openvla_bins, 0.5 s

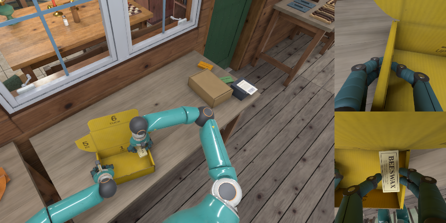R -130 180 1008, -7 54 84, 90 -34 29, 35, tips 0 -26 145, 12 26 147, -12 26 146. L -320 277 1013, -39 -8 92, 88 -34 34, 4, tips 0 9 143, 12 -12 146, -12 -14 146. Base. Camera 1006, 4 -62 -79

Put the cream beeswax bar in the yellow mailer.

121 133 134 131 129 130 40 128 128 128 128 128 128 128 128 128 129 128 128 125 127 127 0 128 127 128 128 129 128 128 130 128 128 128 128
